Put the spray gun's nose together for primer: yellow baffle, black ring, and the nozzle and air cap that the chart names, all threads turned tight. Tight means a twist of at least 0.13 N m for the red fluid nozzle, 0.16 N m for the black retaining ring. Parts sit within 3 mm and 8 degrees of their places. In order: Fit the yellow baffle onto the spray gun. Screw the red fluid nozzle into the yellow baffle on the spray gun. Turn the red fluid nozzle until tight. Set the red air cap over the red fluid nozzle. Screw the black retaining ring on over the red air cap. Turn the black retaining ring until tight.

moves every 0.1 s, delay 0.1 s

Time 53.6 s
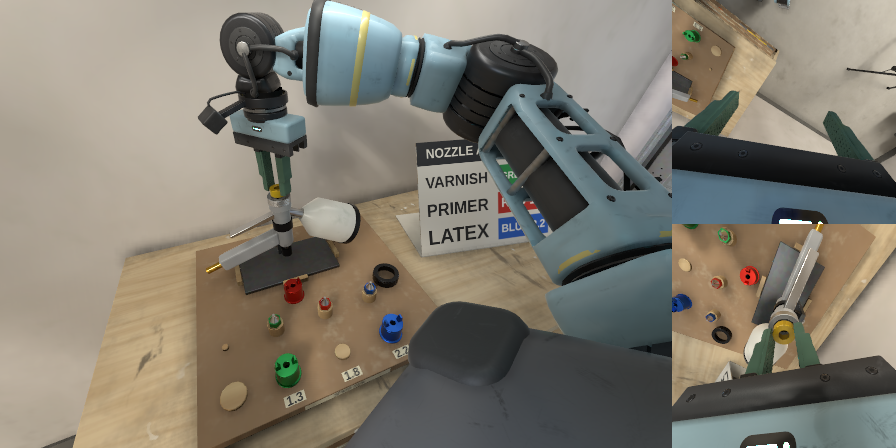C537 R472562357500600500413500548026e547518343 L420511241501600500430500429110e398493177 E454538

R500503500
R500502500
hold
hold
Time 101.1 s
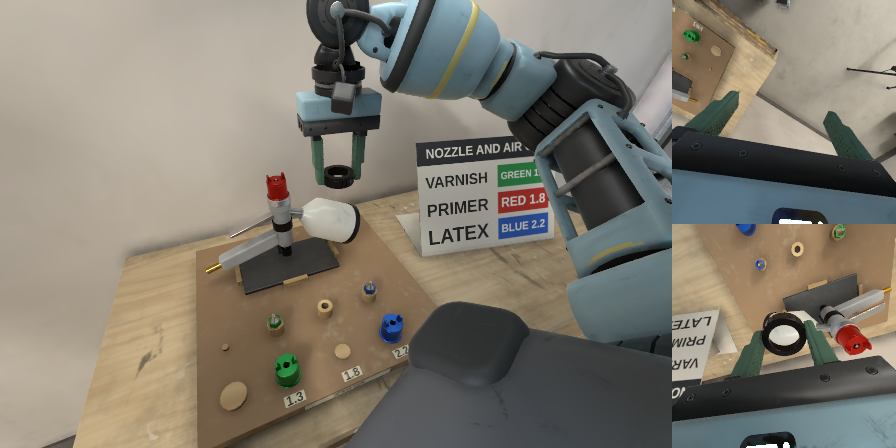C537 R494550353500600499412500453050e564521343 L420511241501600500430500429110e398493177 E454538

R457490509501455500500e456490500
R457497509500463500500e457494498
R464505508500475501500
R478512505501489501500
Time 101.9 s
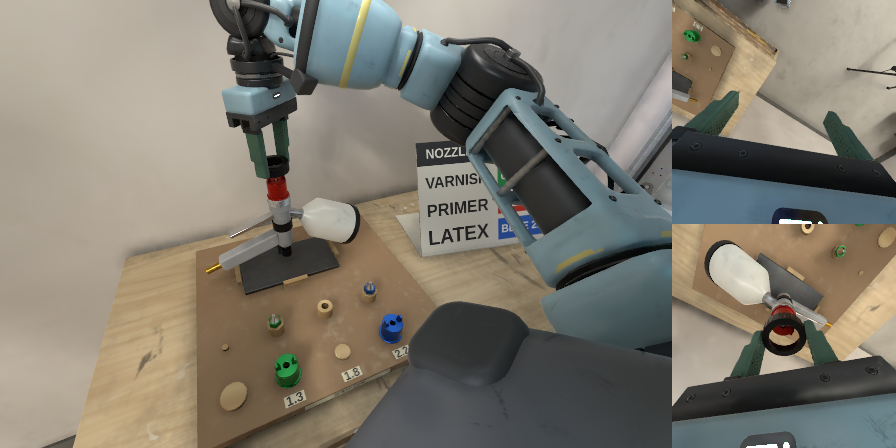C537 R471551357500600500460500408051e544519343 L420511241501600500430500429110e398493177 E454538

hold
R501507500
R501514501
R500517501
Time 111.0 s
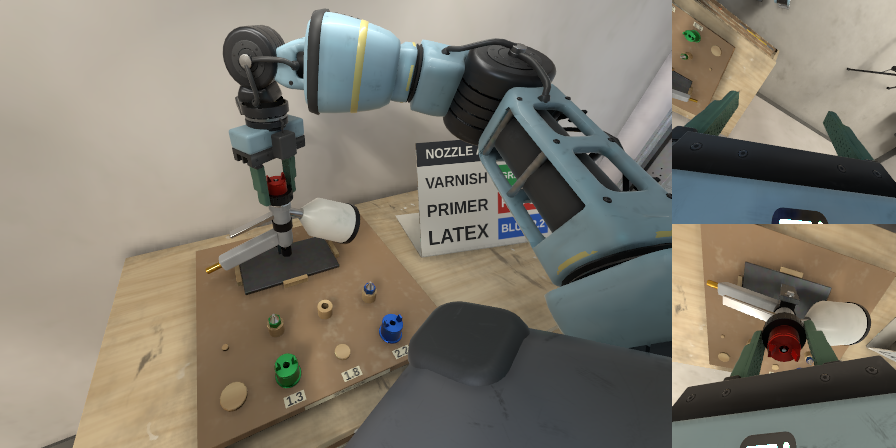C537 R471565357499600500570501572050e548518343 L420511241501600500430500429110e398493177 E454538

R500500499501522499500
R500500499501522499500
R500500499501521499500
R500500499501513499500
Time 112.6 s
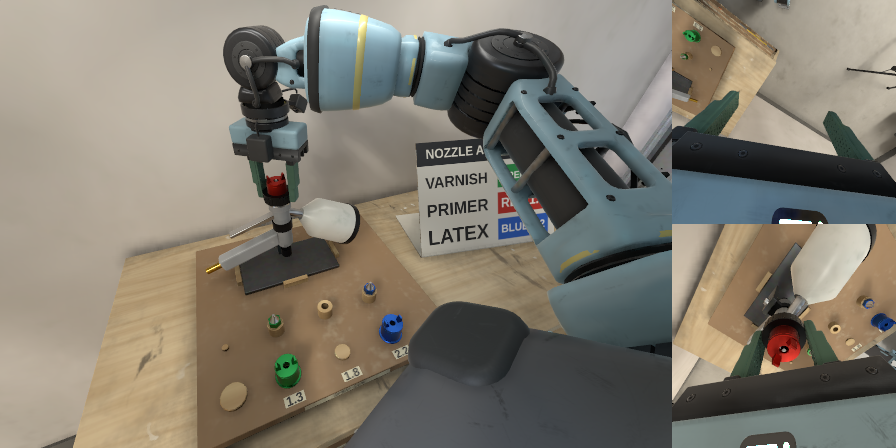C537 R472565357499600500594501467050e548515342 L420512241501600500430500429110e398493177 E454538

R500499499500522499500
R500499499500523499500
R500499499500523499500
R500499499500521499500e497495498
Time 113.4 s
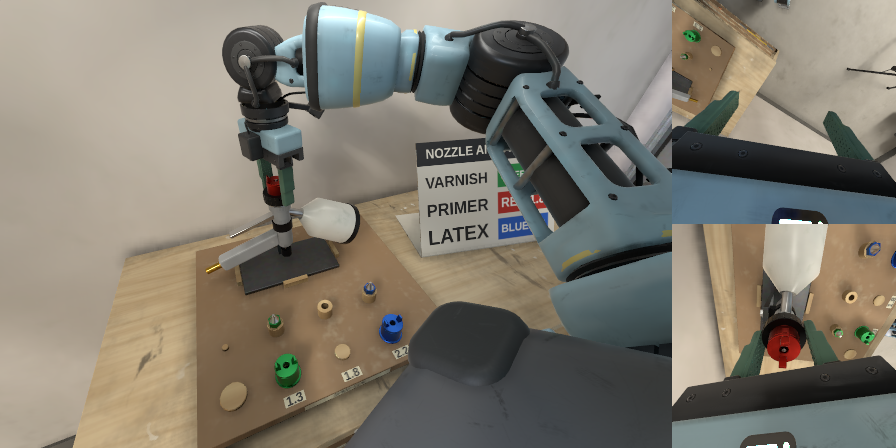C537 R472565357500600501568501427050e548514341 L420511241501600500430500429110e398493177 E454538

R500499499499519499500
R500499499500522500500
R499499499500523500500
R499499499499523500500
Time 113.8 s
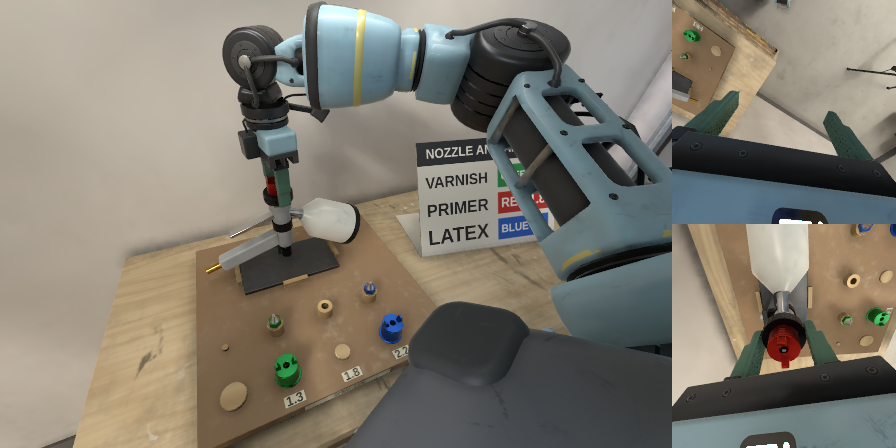C537 R472565357500600501543501410050e548513341 L420511241501600500430500429110e398493177 E454538

R499499499499522500500e498493497
R499499499499522500500
R499499499499521500500
R499499500499513500500
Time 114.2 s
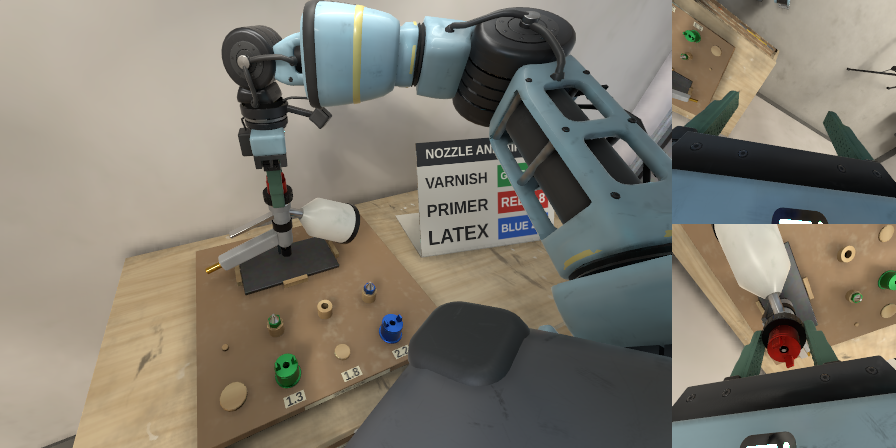C537 R472565357500600500511500401050e547511340 L420511241501600500430500429110e398493177 E454538

hold
R499499500499501500500
hold
hold
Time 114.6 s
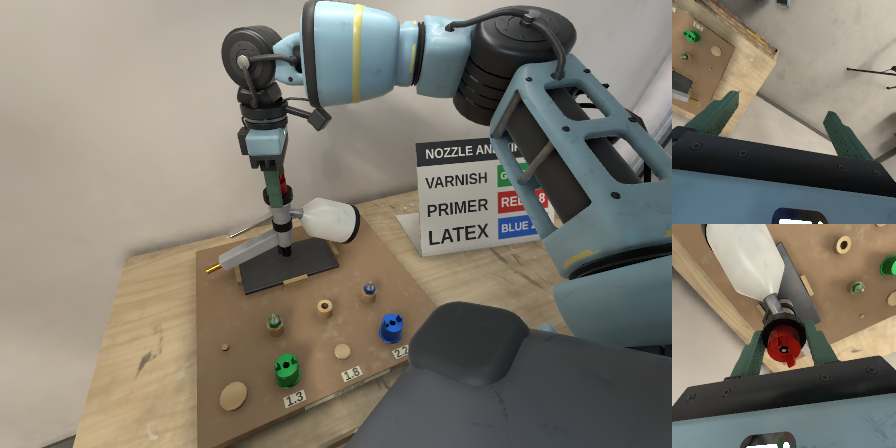C537 R472565357500600501506501400050e547511340 L420511241501600500430500429110e398493177 E454538

R500500500500500500500
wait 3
R500500500500500500510
R500500500500500500508
R500500500500498500500
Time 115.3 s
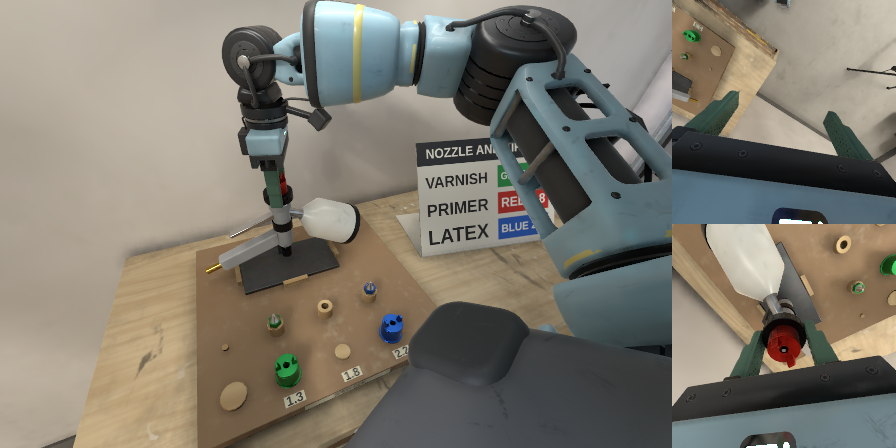C537 R472565357500600501506501400060e547511340 L420511241501600500430500429110e398493177 E454538

R500500500499480500500e500510504
R500500500499459500500
R500500501500449500500
R500499500500446500500
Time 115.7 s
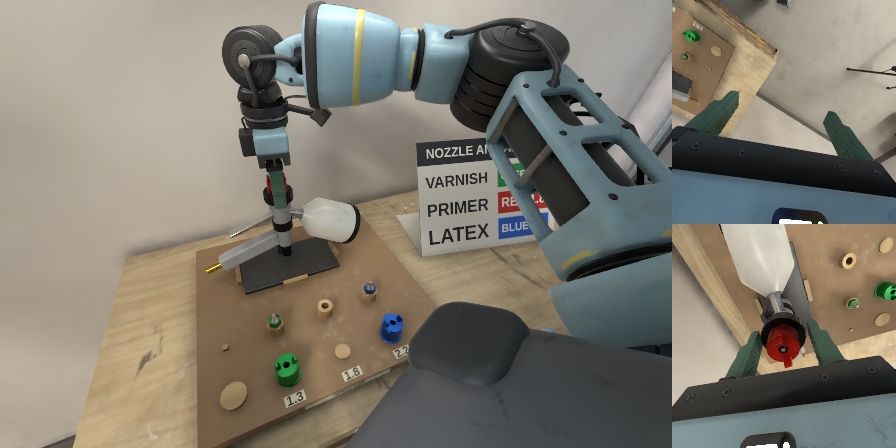C537 R472564357500600500546500411058e548515342 L420511241501600500430500429110e398493177 E454538

R500500500500446499500
R500501500500446500500
R499500500500446500500
R500500500500446500500e500503501
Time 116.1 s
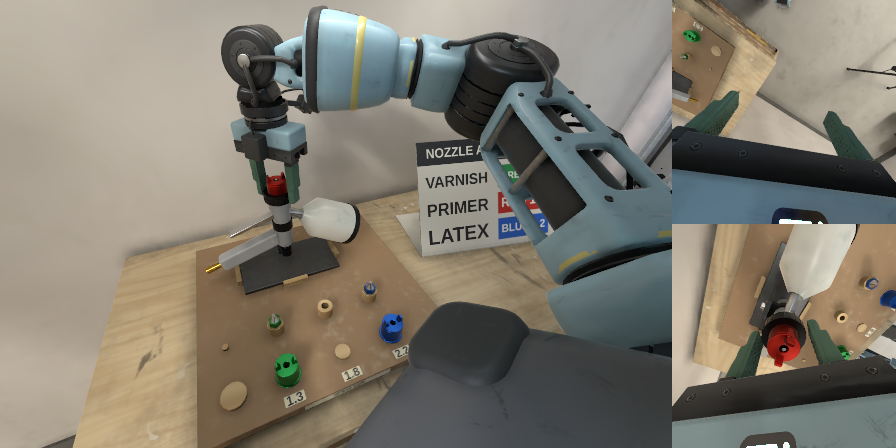C537 R472564357500600500597500474058e547518343 L420511241501600500430500429110e398493177 E454538

R500500500500446500500e500499500
R500500500500446500500
R500501500500446500500e499502501
R500501500500446500500
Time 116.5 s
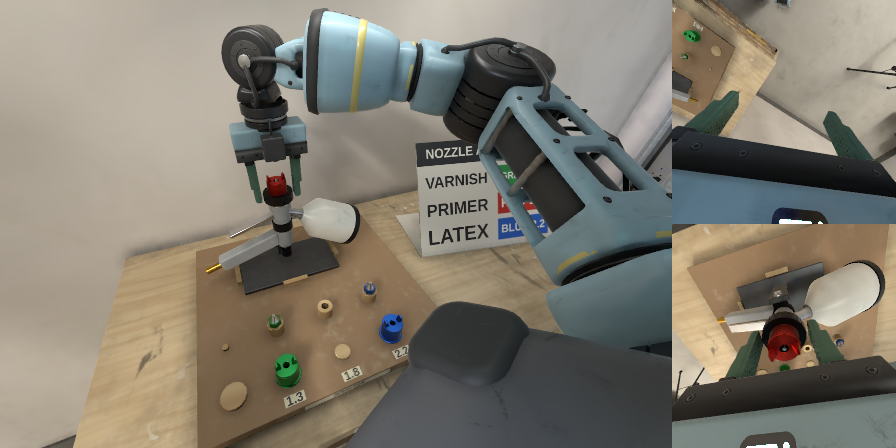C537 R471565357500600500584500554058e547519343 L420511241501600500430500429110e398493177 E454538

R500500500500446500500
R500500500500446500500
R500500500500446500500e500503501
R500500500500446500500
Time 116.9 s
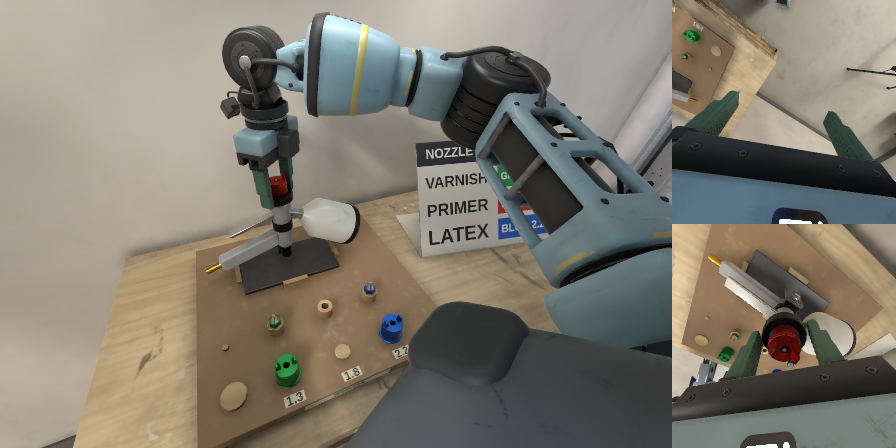C537 R471565357500600501517500599058e547521344 L420511241501600500430500429110e398493177 E454538

R500500500499455500500
R500500500499467499500
R500500500500481500500
hold
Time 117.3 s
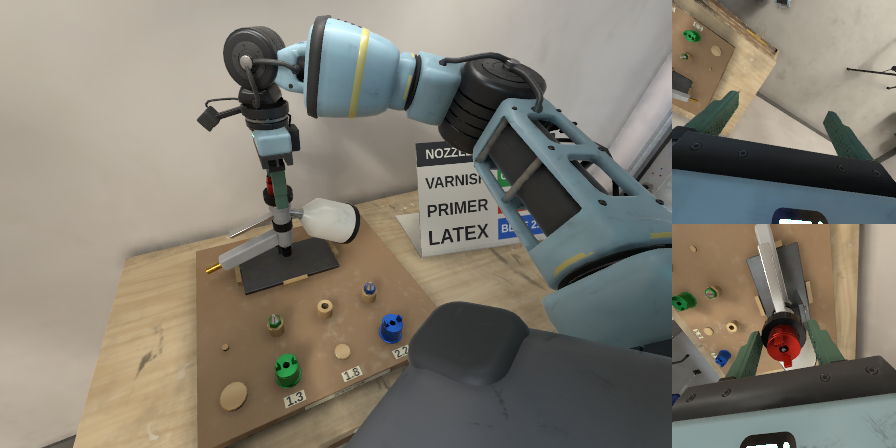C537 R471565357500600500457500590058e547522344 L420512241501600500430500429110e398493177 E454538

R500500500500499500500
R500500500500500500483
hold
hold
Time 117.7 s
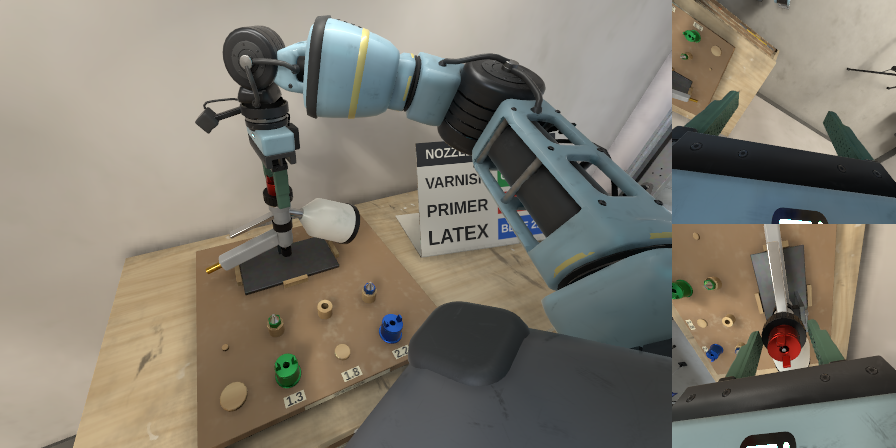C537 R471565357499600500455500589051e547522344 L420512241501600500430500429110e398493177 E454538

hold
R500500500500501500500
R500500500500508500500
R500500500500517500500
R500500500500522500500e500496499
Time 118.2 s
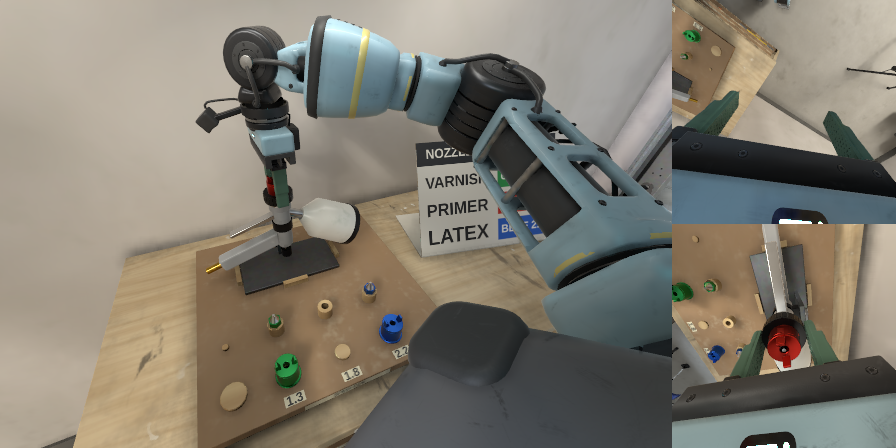C537 R471565357500600500463500593051e547522344 L420512241501600500430500429110e398493177 E454538

R500500500500523500500
R500500500500523500500
R500500500500522500500
R500500500500522500500
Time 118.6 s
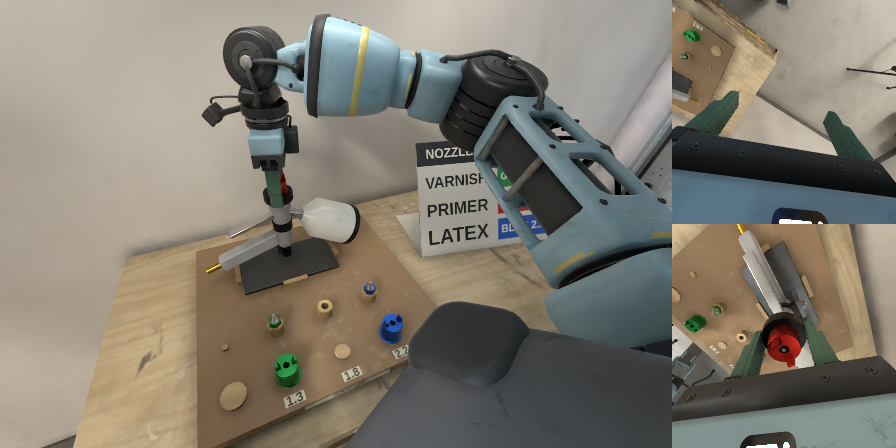C537 R471565357500600500501500600051e547521344 L420511241501600500430500429110e398493177 E454538

R500500500500522500500
R500500500500523500500
R500500500500523500500e499496499
R500500500501522500500
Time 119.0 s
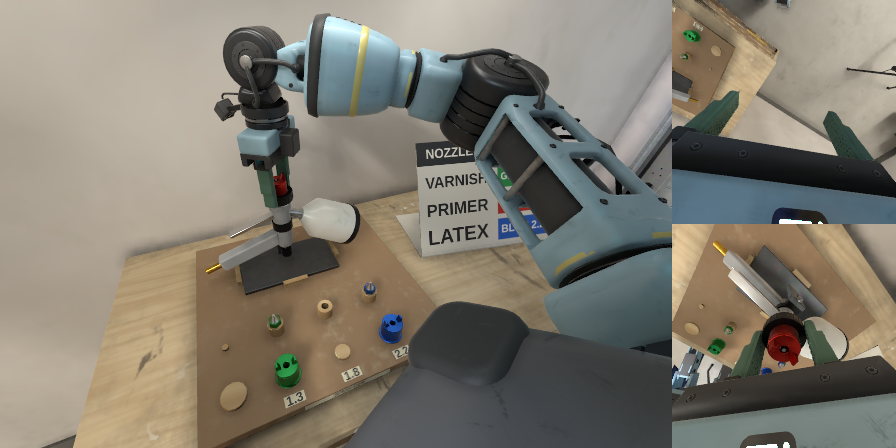C537 R471565357500600500532500595051e547520344 L420511241501600500430500429110e398493177 E454538

R500500500501522500500
R500500500500523500500
R500500500500522500500
R500500500501514500500
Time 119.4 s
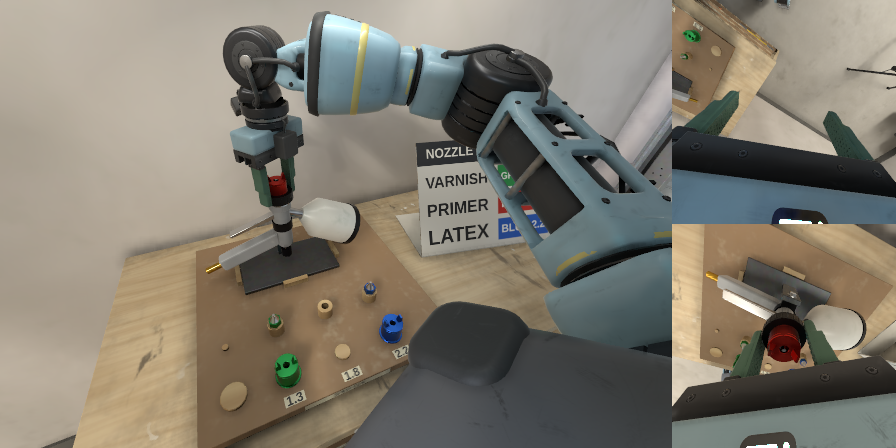C537 R472565357500600500562500578051e547520343 L420511241501600500430500429110e398493177 E454538

R500500500500505500500
hold
hold
hold
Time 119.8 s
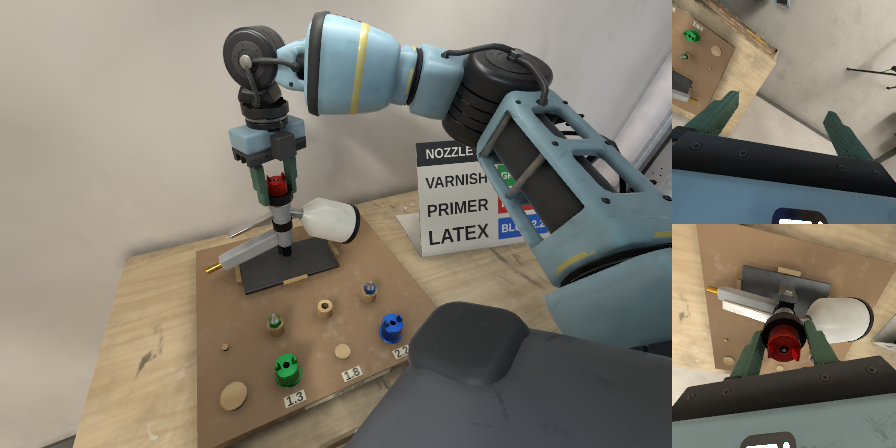C537 R471565357500600500568500573051e547520344 L420511241501600500430500429110e398493177 E454538

hold
hold
R499500500
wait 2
R499500500500510499500
R499500500500520500500e500494498
R499500500501523500500
R499500500501523500500
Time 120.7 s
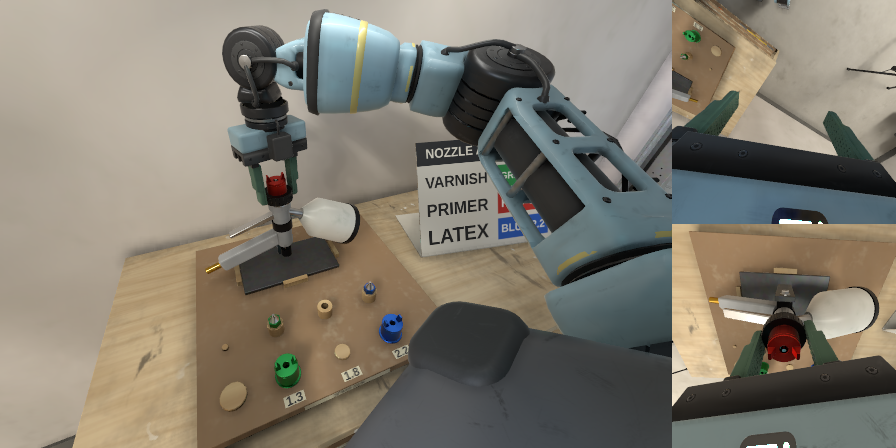C537 R471565357500600500584500555051e547518343 L420511241501600500430500429110e398493177 E454538

R499500500501523500500
R499500500501522500500
R499500499500516500500
R499500499500510499500
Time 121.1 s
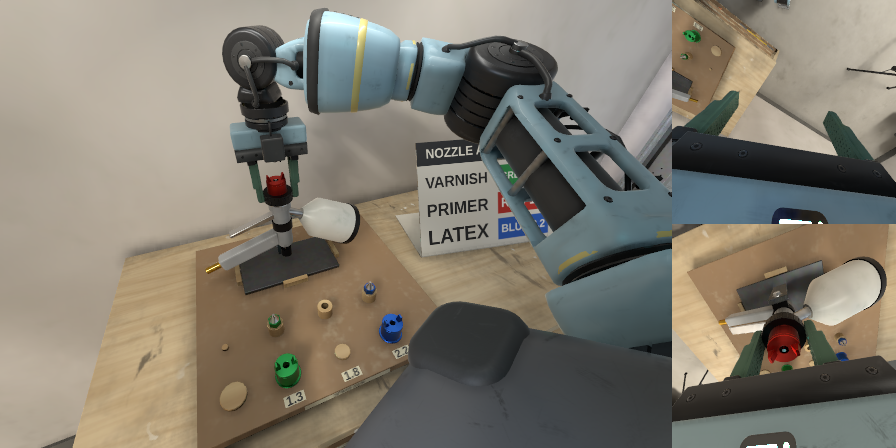C537 R471565357500600500596500527051e547518343 L420511241501600500430500429110e398493177 E454538

R499500499500508499500
R499500499500508500500
R499500499500508500500
R499500499500507499500
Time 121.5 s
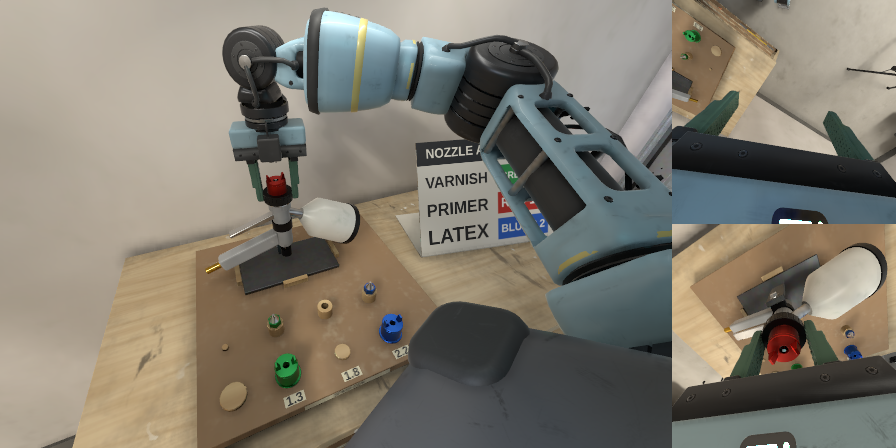C537 R471565357500600500599500515051e547517343 L420511241501600500430500429110e398493177 E454538

R499500499500507499500
R499500499500508499500
R499500499500508499500
R499500499500507499500
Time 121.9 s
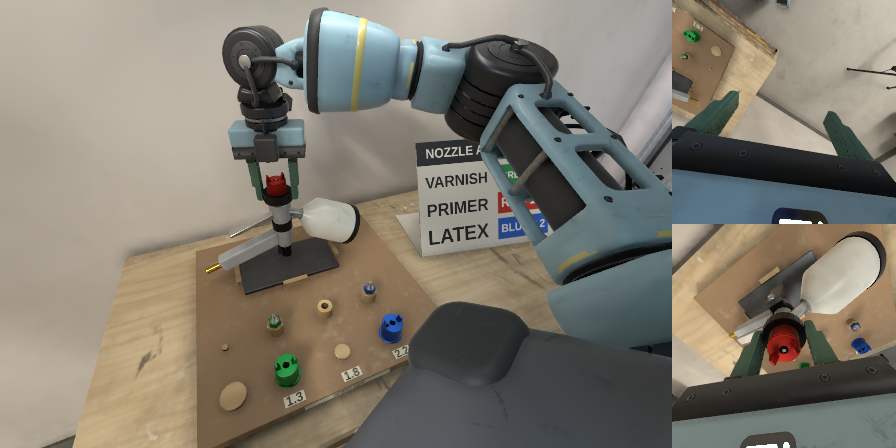C537 R471565357500600500600500504051e547517343 L420511241501600500430500429110e398493177 E454538

R499500499500507499500
R499500499500509499500
R499500499500514500500
R499500499500520500500
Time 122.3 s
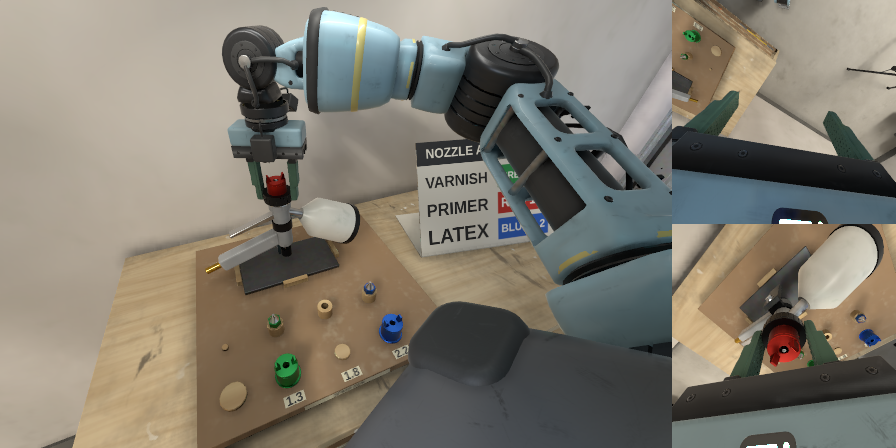C537 R471565357500600500599500488051e547517343 L420511241501600500430500429110e398493177 E454538

R499500499500522499500
R499500499500521499500e497494498
R499500499500513499500
hold
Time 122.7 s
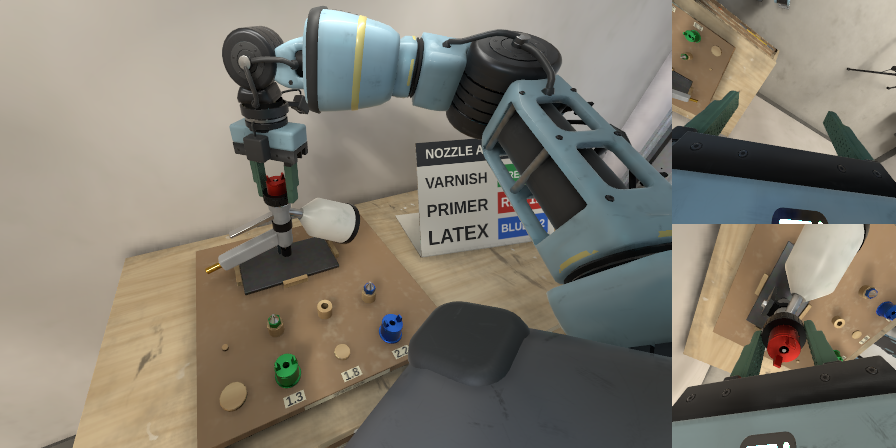C537 R471565357500600500592500461051e547516342 L420511241501600500430500429110e398493177 E454538

R499500499500501499500
hold
hold
R499500499500510500500
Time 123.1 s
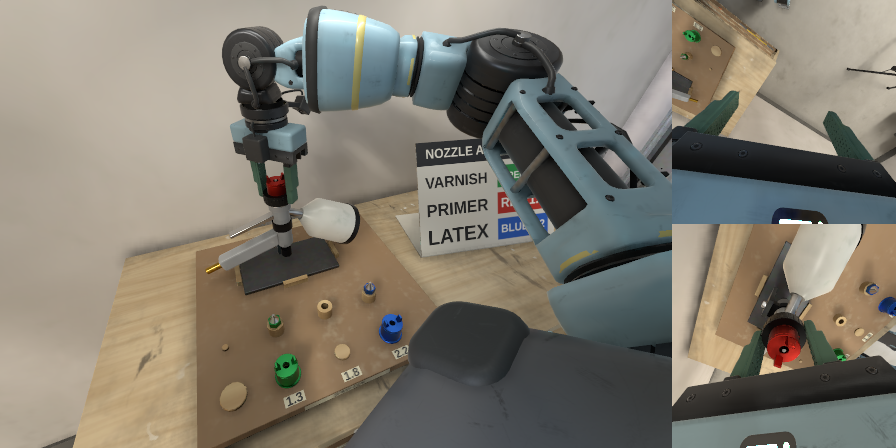C537 R471565357500600500592500460051e547516342 L420512241501600500430500429110e398493177 E454538

R499500499500520500500
R499500499500523499500
R499500499500523500500
R499500499500524500500
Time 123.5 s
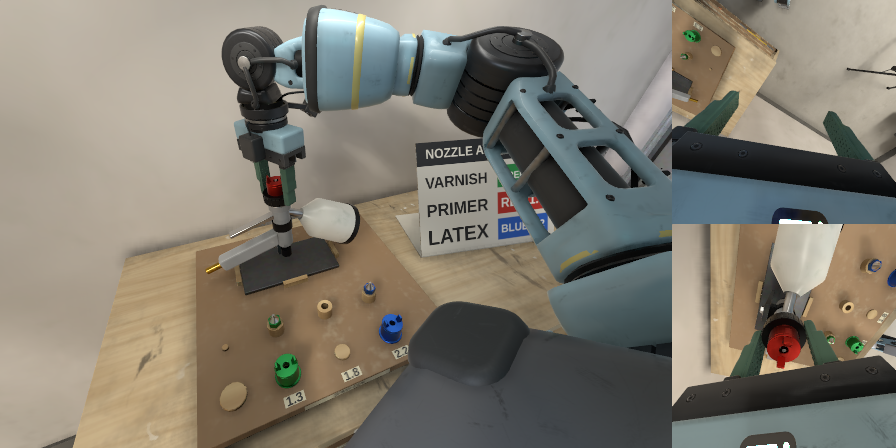C537 R471565357500600500574500433051e547515342 L420511241501600500430500429110e398493177 E454538

R499500499500524500500
R499500499500523500500
R499500499500523500500
R499500499500524500500e499495498
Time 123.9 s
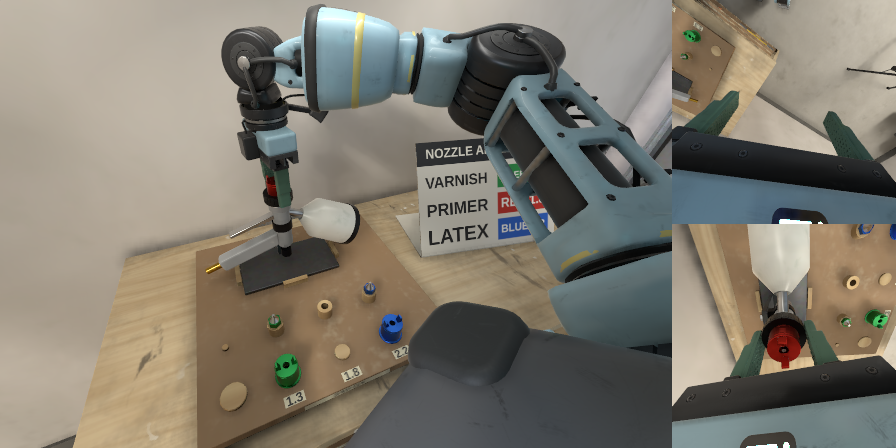C537 R472565357500600500545500411051e547514342 L420511241501600500430500429110e398493177 E454538

R499500499500524500500
R499500499500524500500
R499500499500522500500
R499500499500513500500
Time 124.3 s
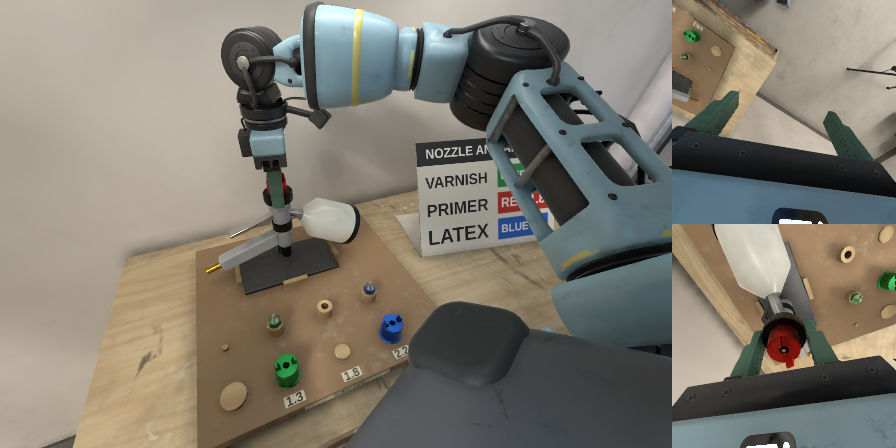C537 R472565357500600500511500401051e547513341 L420511241501600500430500429110e398493177 E454538

hold
R499500500500501500500
hold
R499500500500500500510
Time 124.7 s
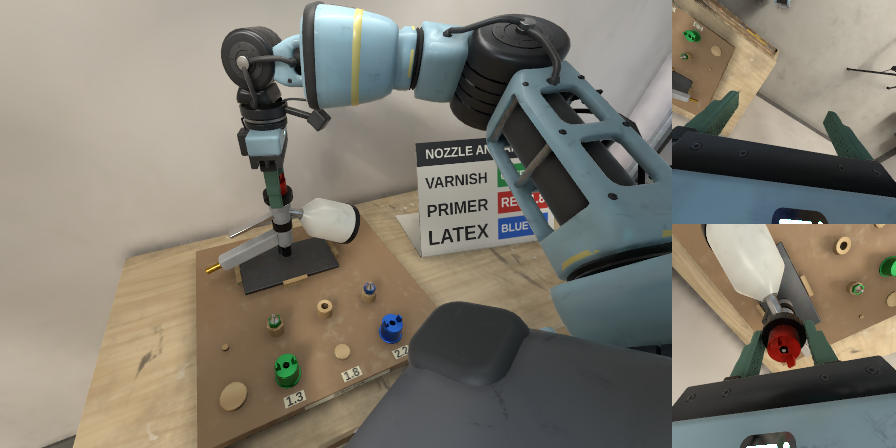C537 R472565357501600500507500400051e547512341 L420511241501600500430500429110e398493177 E454538

R499500500500500500507
hold
hold
R500500500500496500500
